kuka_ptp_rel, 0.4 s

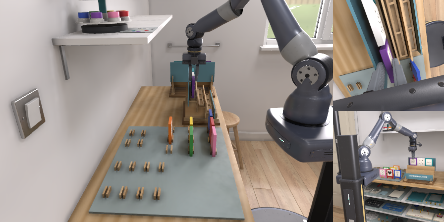R joints 47 44 72 1 63 -131, 415 -382 227, 2 0 -100, -99 12 -2, 18. Torso joints 591. Base. Camera 595 812 581, -3 -91 -40, -100 5 -2

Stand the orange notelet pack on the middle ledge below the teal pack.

PTP_REL {A1 -0.11, A2 -1.79, A3 -1.00, A4 -0.03, A5 2.80, A6 0.16}
